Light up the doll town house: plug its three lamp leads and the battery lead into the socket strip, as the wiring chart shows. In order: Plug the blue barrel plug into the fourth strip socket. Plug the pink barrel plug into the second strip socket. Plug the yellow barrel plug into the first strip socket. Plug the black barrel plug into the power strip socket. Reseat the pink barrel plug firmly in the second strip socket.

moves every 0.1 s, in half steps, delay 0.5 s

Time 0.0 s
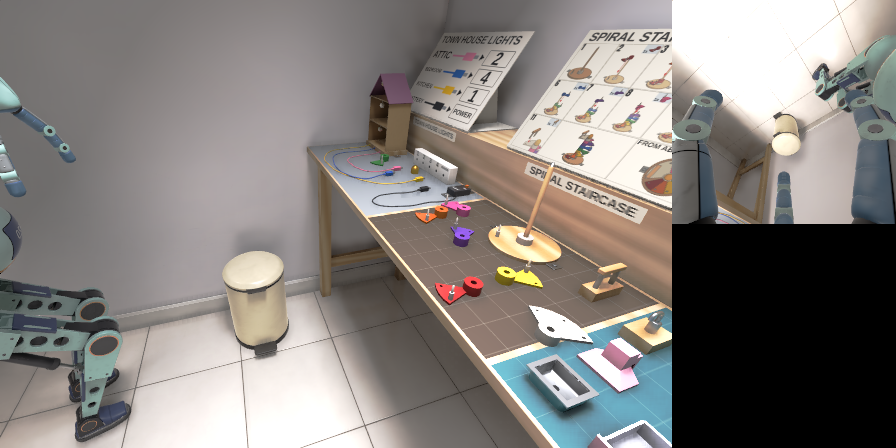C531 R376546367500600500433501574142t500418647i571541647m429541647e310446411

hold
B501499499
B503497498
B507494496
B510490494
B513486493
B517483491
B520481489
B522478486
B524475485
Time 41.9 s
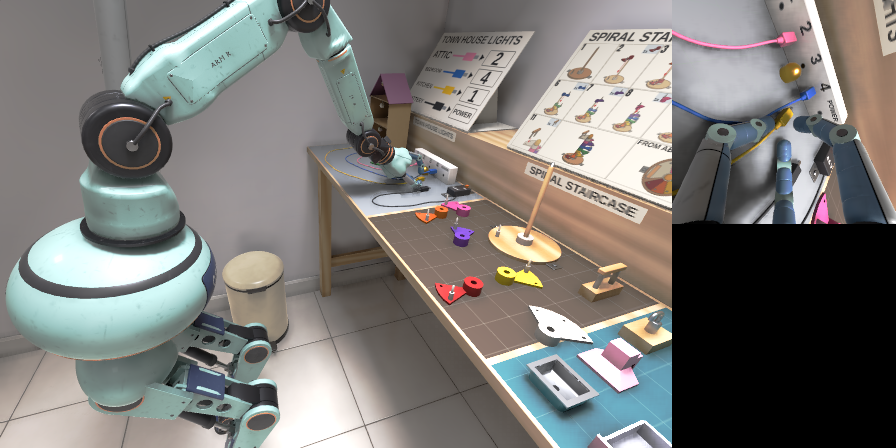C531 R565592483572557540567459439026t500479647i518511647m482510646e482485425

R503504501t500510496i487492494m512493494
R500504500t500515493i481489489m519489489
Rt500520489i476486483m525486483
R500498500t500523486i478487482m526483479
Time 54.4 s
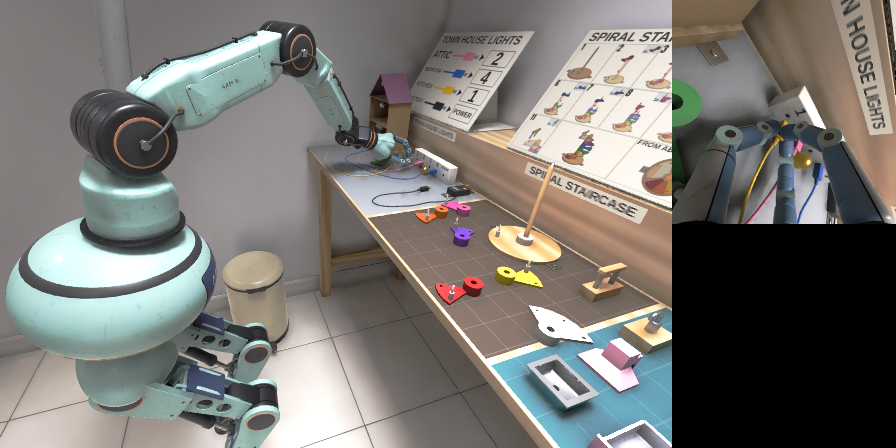C531 R564588520587542527546454424004t500487645i504502642m491508645e473505449

Rt499517490
Rt499517490m519481482
Rt499517490i491496494
hold
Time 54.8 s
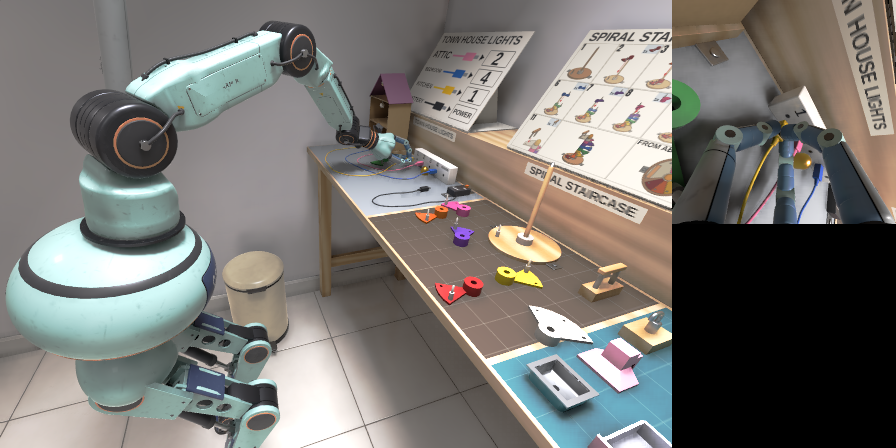C531 R565588520586543527546454424003t500487645i503502642m491508645e473505449

hold
R505500502501500497500
R510502502
R510502504501500497500
R510502502
R507502501t499517490i492496495m520481482
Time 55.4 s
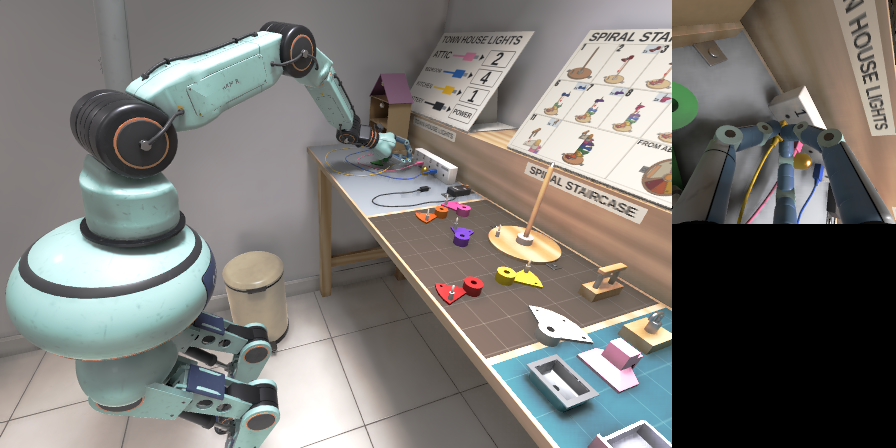C531 R565588520586544526546454424003t500487645i503502642m491508645e473505449

Rt499519489i491495494m521480480
Rt499521487i488493492m524479477
R503500501t499524485i485492489m527477474
Rt499525484i484491488m528477472
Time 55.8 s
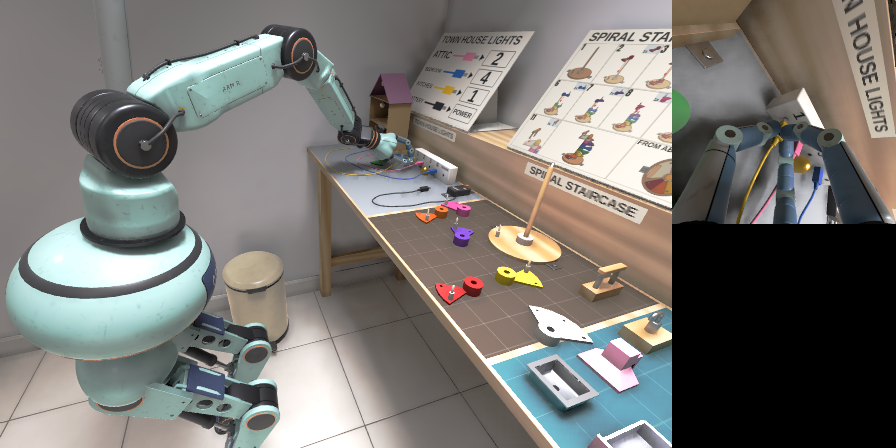C531 R566588521587542526545454423003t500487645i503502641m491508644e474507449

R504502500501498497500t499525484
R507504501502496495500t499524483i485491488
R512504503502496495500t499524483m528476471
R518504506t499524483
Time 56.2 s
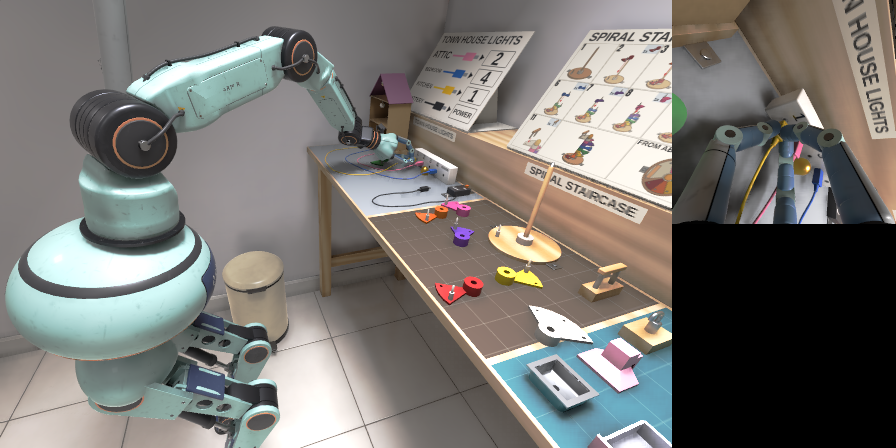C531 R567588521587542526545454424003t500487645i503502641m491508644e474508449

R523506508t499524484i486491489m527477473
R523506508t499523485
R510506504t499523485i487491490
R500502500t500522486i481488482m527481476
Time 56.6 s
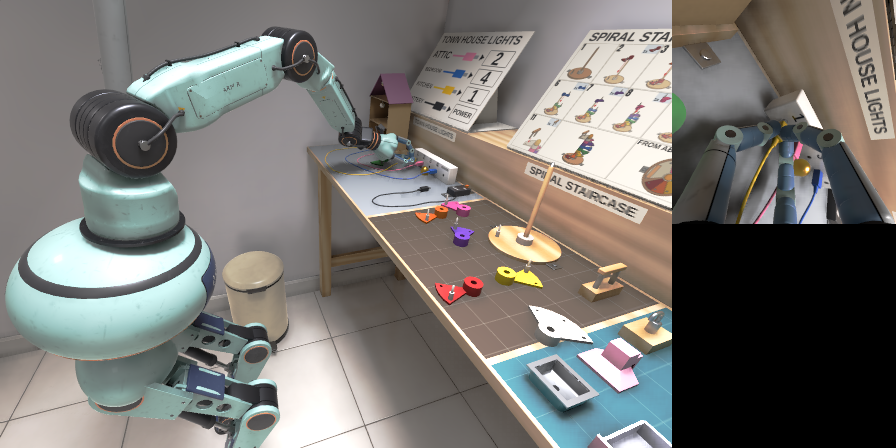C531 R567588521587540528545454424002t500488645i502502641m491508644e474508449

R499502498
R497502499
Rt500520488i483489485m524482480
R499502498t500515492i488492491m518485486
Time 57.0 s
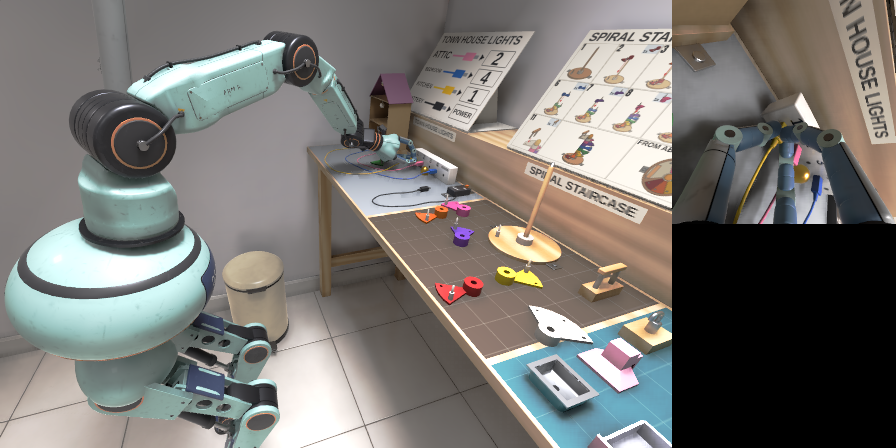C531 R569588522588539528545454424002t500488644i502502640m491508644e475510449

Rt500518490i486491488m521483483
Rt500521487i483489484m524481479
Rt500517490i485491487m520485484
R500500500t500506497i495497496m507494496
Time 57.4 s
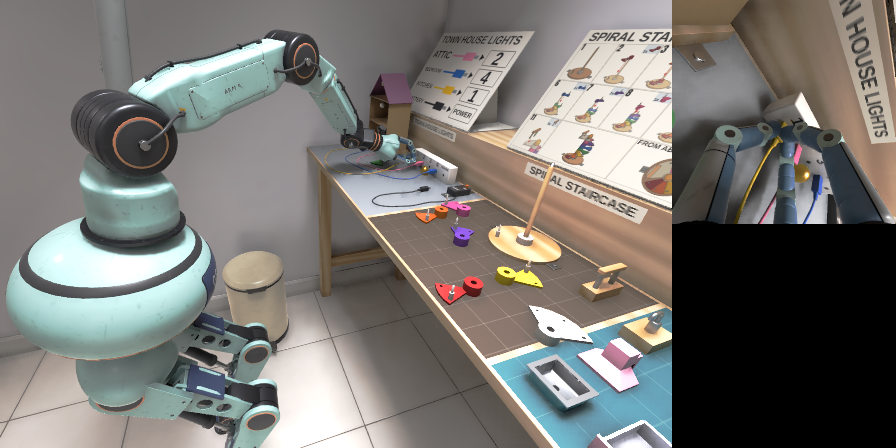C531 R569588522588539529545454424002t500488644i502502641m492509644e475509449

R503500501t500499500i501501500m499501500
Rt500497500i503502500m497502500
R502500499t500496500i504502501m497502500
R497498499
R494494501t500498500
R491486499i505503501m498500500
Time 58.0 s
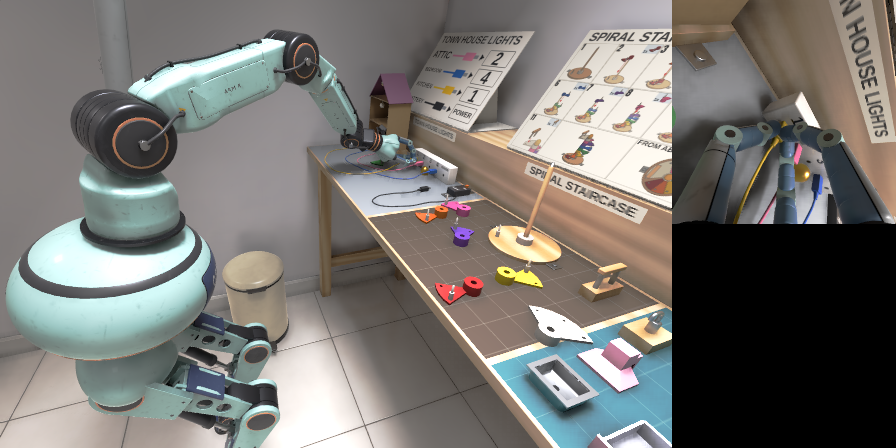C531 R569588522588539529545454424003t500487645i502502641m492509645e475509449

R487480495t500498501i508504503m496500501
R482474479499500503500t500498501i509505504m495499501
R481470465498498505500t500497501i508504503
R484476446497498508500t500498501i505503502m497500501
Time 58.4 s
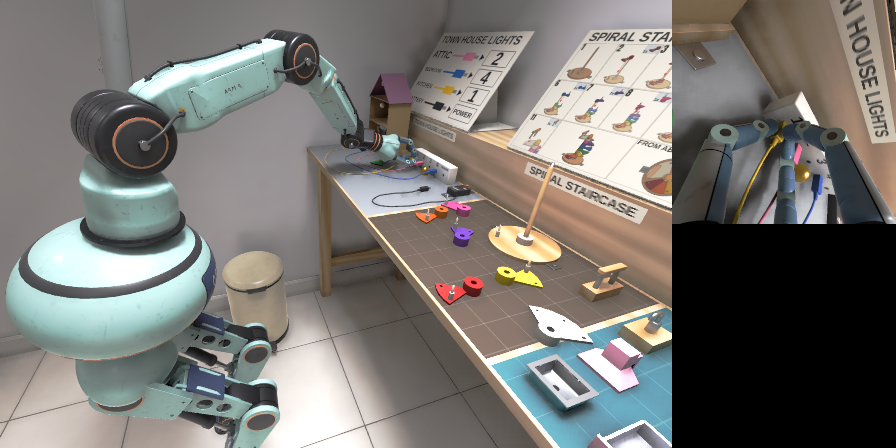C531 R569588521588539529545454424010t500483645i505504641m489511645e475509449

R485486430498498510500i503502502m498500501
R490494420498500510500i502501501
R492498410496500510500
R493502407496498510500
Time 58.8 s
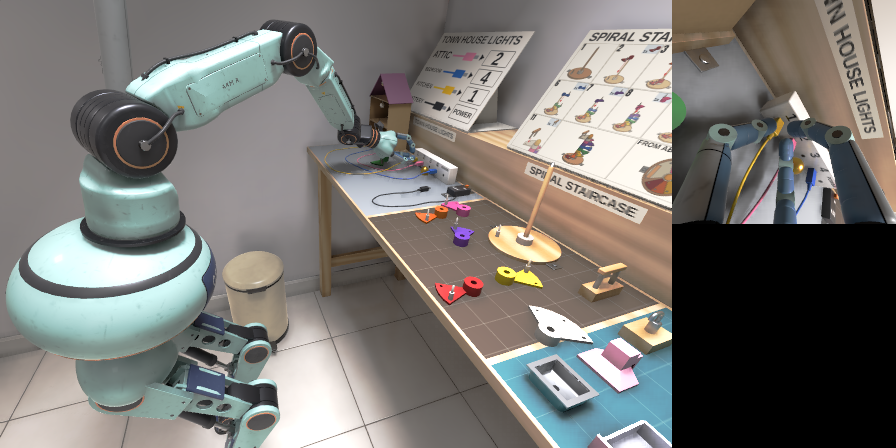C531 R566584520587540529546454424018t500481646i512507644m485511645e474503447

R494502405496498510500
R494504405496498510500
R493508407496498510500
R492514414496498510500
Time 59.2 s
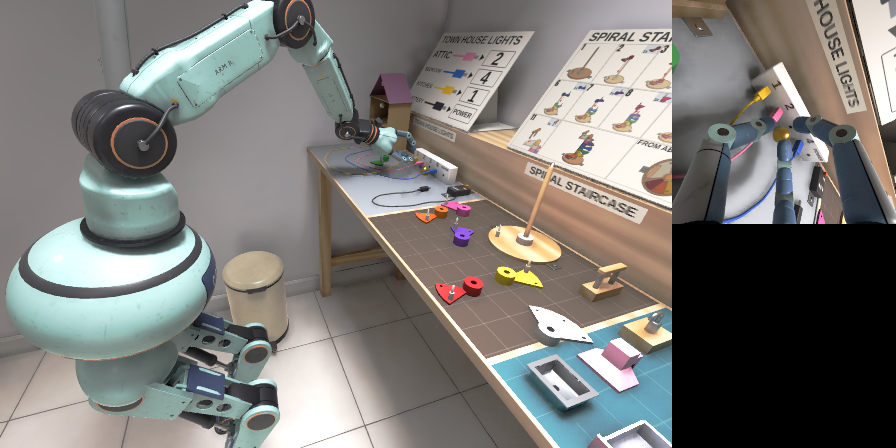C531 R562581506584545530550456426025t500479646i517510647m482511646e474490439

R491518423497500508500
R490520430498500505500
R492516445
R495510467
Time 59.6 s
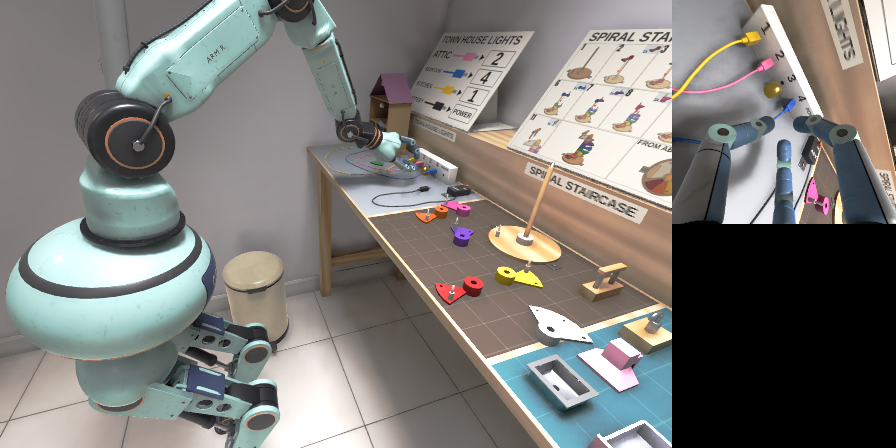C531 R560581485580552530555457428025t500479646i518511646m482510647e475479428

R498504490
R499502498
hold
R504500500
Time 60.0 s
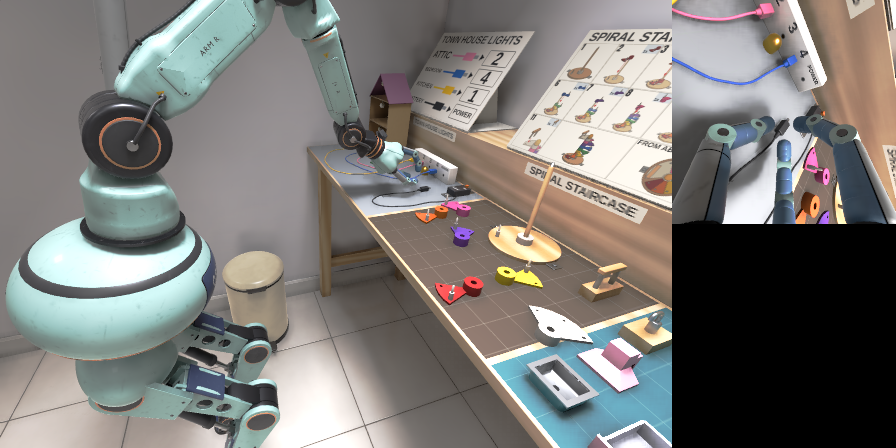C531 R558585468577557530558459429025t500479646i518511646m482510647e476475420

R521504508
R537508515
R539512516
R534516514
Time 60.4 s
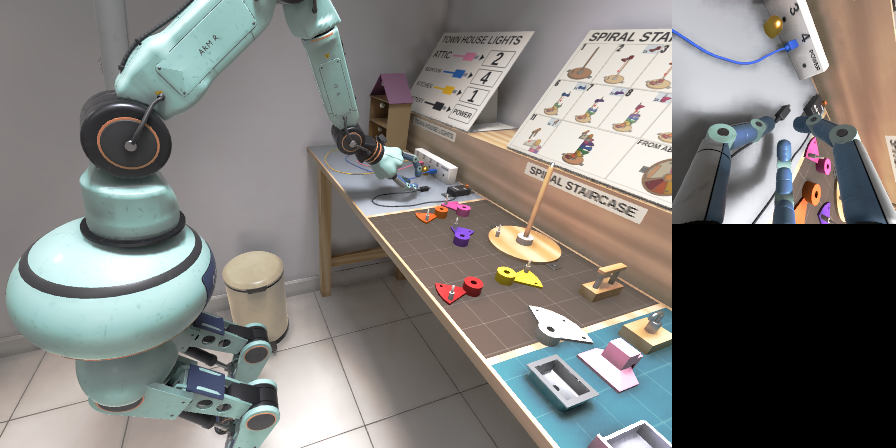C531 R557586464577557530558459429025t500479646i518511646m482510647e477474419

R524522509498500501500
R513522505m501499500
R505516502t500505498i494496497m506496497
R500510500t500501500i500499500m501499500
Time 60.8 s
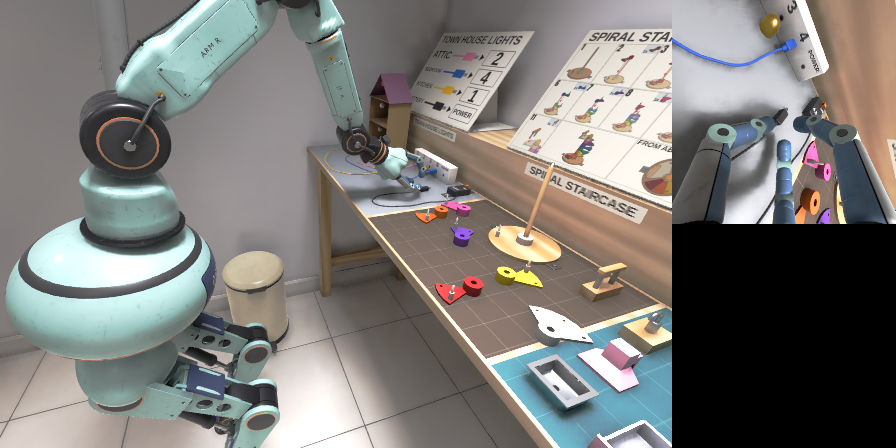C531 R561587465577557529558459429025t500479646i518511646m482510647e479477419

Rt500505498i493496497m507496497
Rt500508497i488493494m512493494
Rt500511495i484491491m516491491
Rt500518490i478487484m523486483
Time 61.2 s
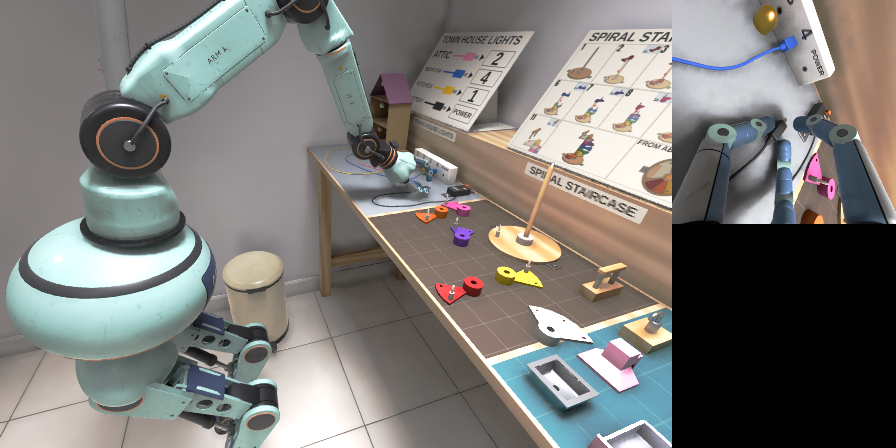C531 R567591467576558529558459430025t500479646i518511646m482510647e482482421

R500498500t500513493i490494493m515488489
R500490500i492495495m514487489
R500480500t500514492i492496495m516486487
R500464500
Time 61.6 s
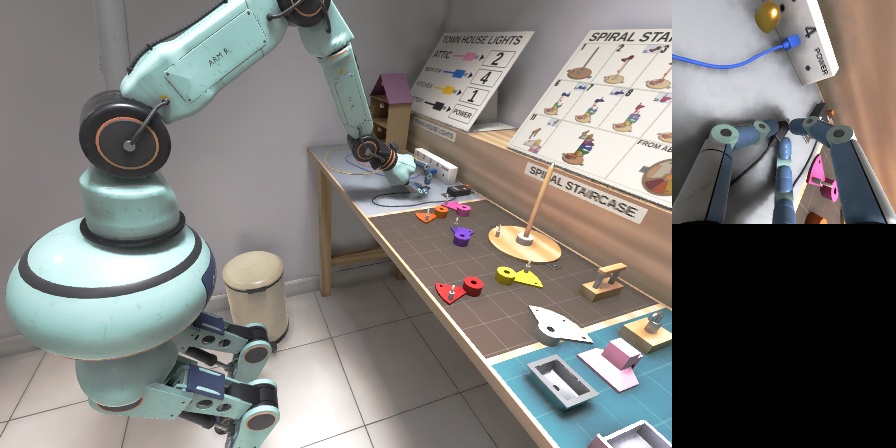C531 R567593467576558529558459430012t500485644i511506643m488508644e483483421

R500454500m516485487
R500466500i493496496
hold
Rm515484487
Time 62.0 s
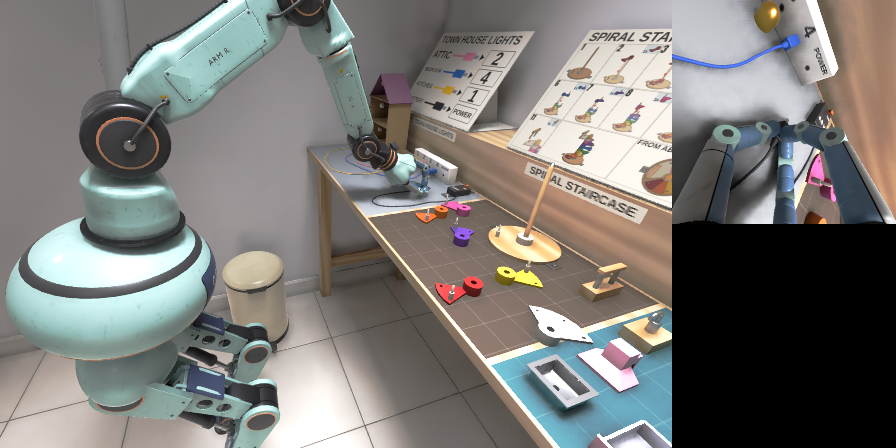C531 R567592467576558529558459430004t500487644i503502639m491508644e482482421

hold
R502500504502500499500
R507506525503502492500
R513512547504506485500
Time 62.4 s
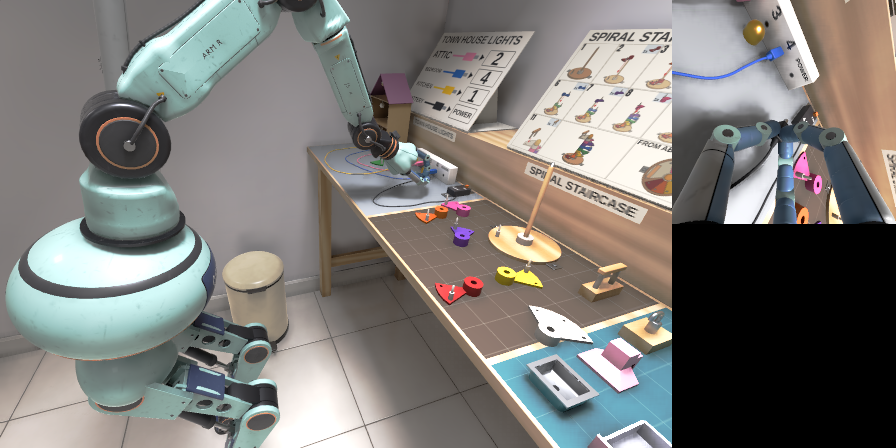C531 R566584467576558529558459430003t500487644i503502639m490508644e479477419

R517514556506506482500t500516491i492496495m516482486
R522514552506506484500
R526514537505504487500t500518489i490495493m519480483
R529512527504502490500t500516491i493497495m516482485
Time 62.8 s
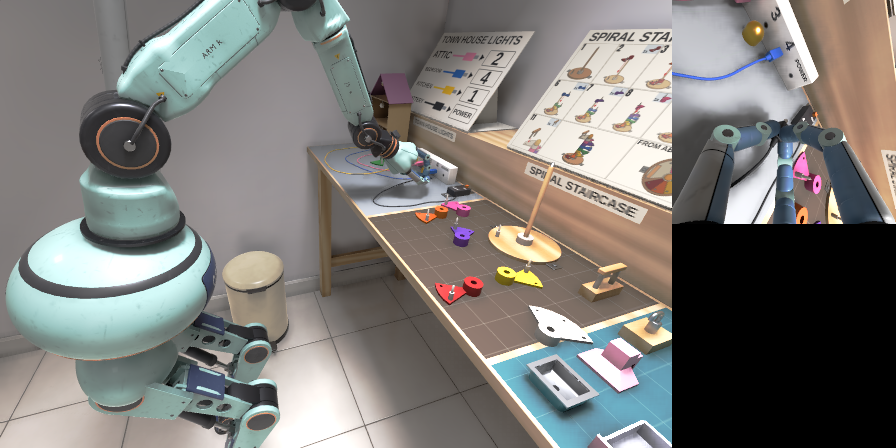C531 R567584468576558529558459429003t500487644i503501639m490507644e479477419

R529506516t500518489i490495493m519480483
R522502510t500515492i495498497m514482487
R512500503
Rt500515491
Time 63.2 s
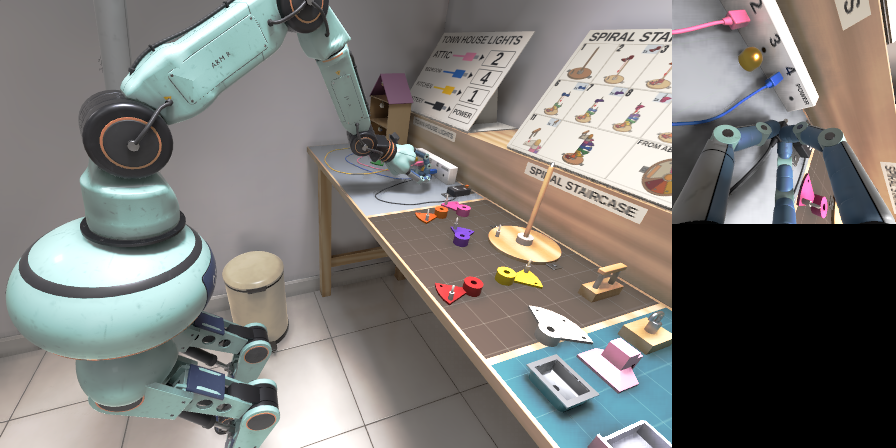C531 R571586478583548528550456426003t500486644i502501639m490507644e481486427

hold
hold
R503498501499498503500
R507498501497496508500t499516491i496499498
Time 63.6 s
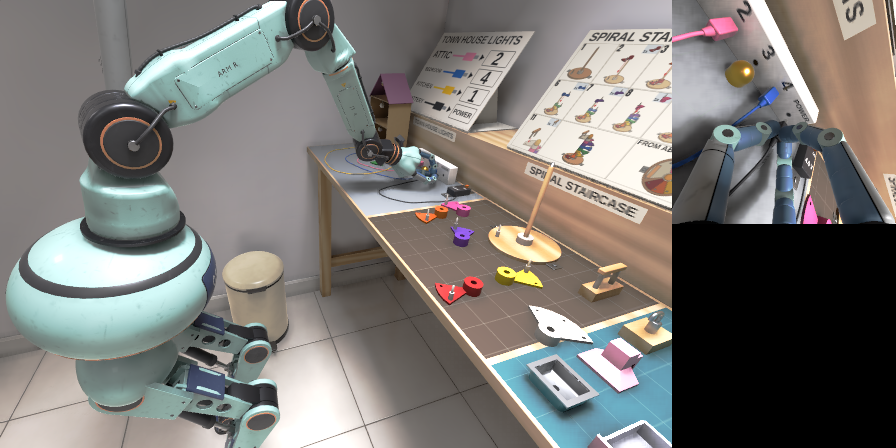C531 R577588482586543528547455424003t500486644i502501639m489507644e484492430

R510500502
R510502502m515481486
R510500504
R510500504
R512502503
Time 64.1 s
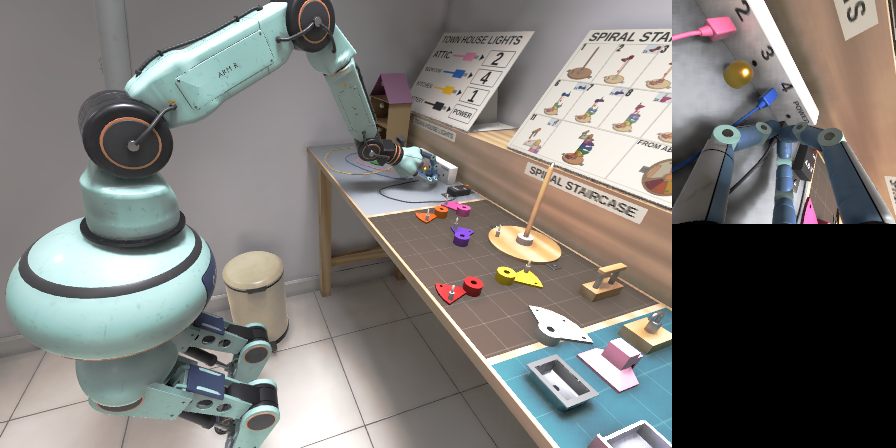C531 R578588482585544528548455425003t500486644i502501639m489506644e484492429

R518502506t499519488i494498496m518479483
R523502508t499522486i492496495m521478480
R523502508t499524484i490495493m524477477
R512502503t500521487i485491487m528485478
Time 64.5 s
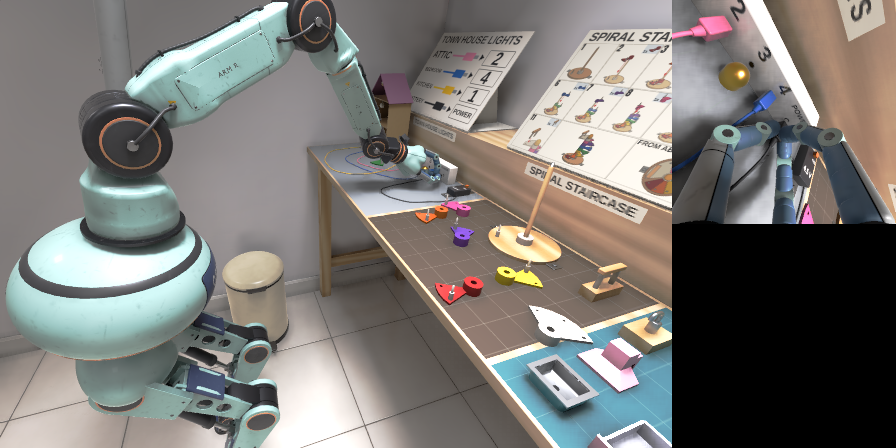C531 R580588483584547528550455426003t500486644i502501639m489506644e485493429

R497500499
R496500500m527485478
R496500500t500519489i487492489m523485481
Rt500513493i493496495m517487488
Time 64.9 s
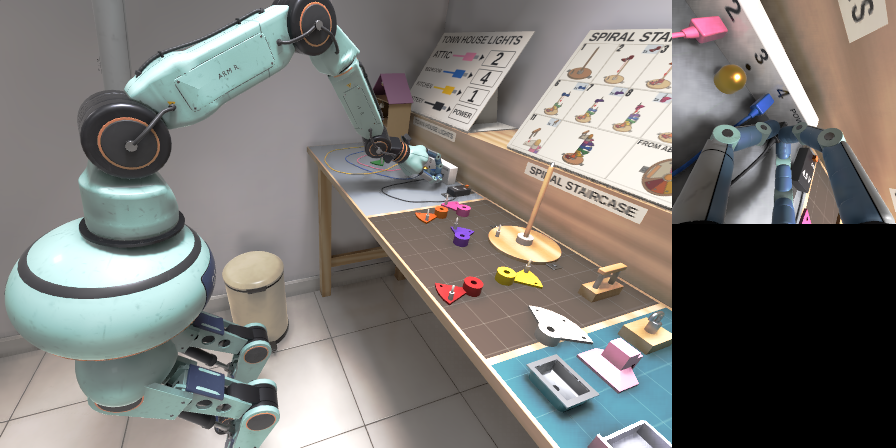C531 R581588484584547529550455426003t500486644i502501638m488505644e485494429

R497500499t500516491i490494492m519485485
Rt500518489i487492489m522483482
Rt500521487i484491486m525482478
Rt500516491i488493490m519486485
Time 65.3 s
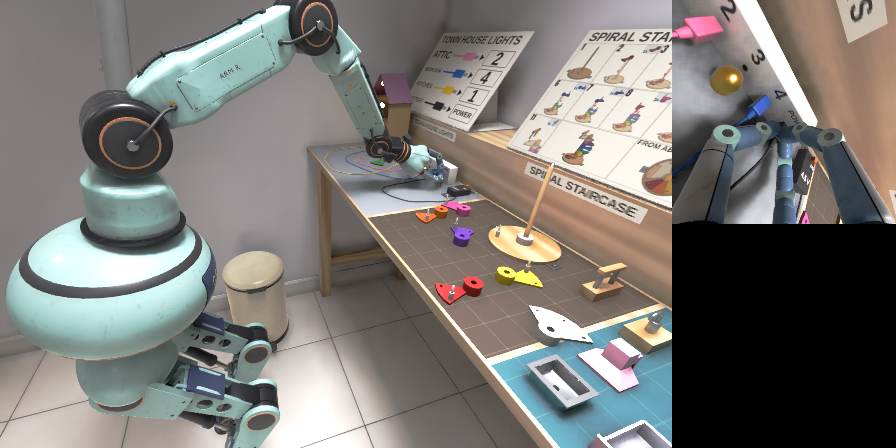C531 R582588484584547528550455426002t500487644i502501639m490507644e485494429

Rt500506497i496498497m507495496
Rt500499500i501501500m499501500
R497498497t500497500i503502500m497501500
R494496496t500497500m498501500
R486492493i503501501
R479488492
R469478489499500503500i502501501m499500500
R458470488498500505500t500494501i512507504m492503501
R447464492498500505500t500481502i524514506m481509502
